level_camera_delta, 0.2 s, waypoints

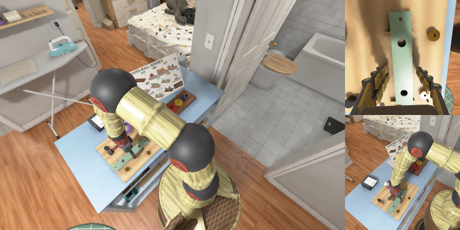R -268 928 331, 1 100 -1, 73 -1 -68, 69. Base. Camera 966, 0 83 56, 100 0 0

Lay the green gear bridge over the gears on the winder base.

R501502499500500501493 B500500500
